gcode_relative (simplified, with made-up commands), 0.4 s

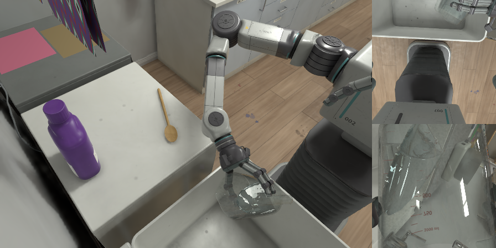R 545 -122 132, 23 91 -34, -38 40 83, 105, tips 0 -61 145, 12 61 147, -12 62 147. L 413 -40 436, 0 0 -100, 0 -100 0, 126, tips 0 75 145, 12 -74 147, -12 -74 147. Camera 887 -43 805, -43 -45 -78, -76 65 4

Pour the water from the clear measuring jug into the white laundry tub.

T1 G91 G1 X9.2 Y15.1 Z4.1 A6.9 B15.2 C4.2 S90.2
T2 G91 G1 X0.0 Y0.1 Z0.0
